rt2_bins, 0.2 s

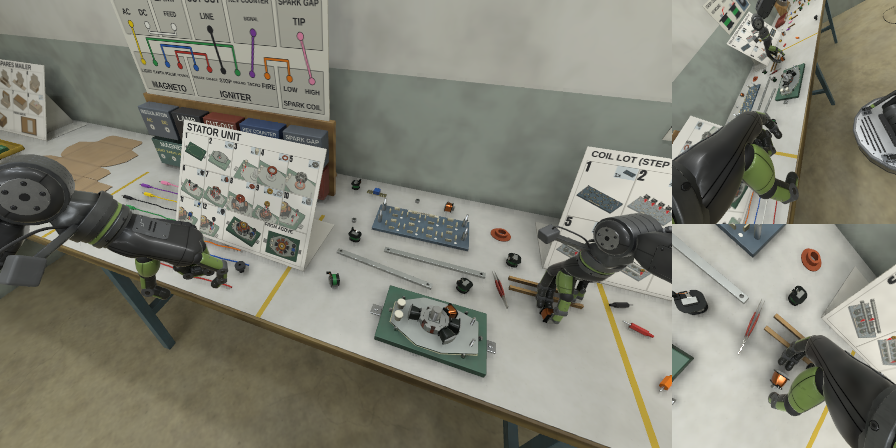R 506 -410 827, -47 12 -88, 86 -19 -48, 43, tips 15 17 125, 24 76 125, 6 75 125, -10 40 66, -22 39 60. L 359 255 1005, -1 0 -100, -36 93 0, 37, tips 15 -11 114, 15 -83 115, 6 -43 74, -10 -40 66, -21 -39 60. Base. Head 6 41. Camera 105 8 1383, 75 7 -66, 10 -100 0

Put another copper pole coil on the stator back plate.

0 128 128 128 128 128 128 159 128 133 128 128 124 128 128 123 128 128 128 128 128 128 128 128 128 128 128 128 128 155 128 128 128 128 128 128 128 128 128 128 128 128 128 128 128 128 128 128 128 128
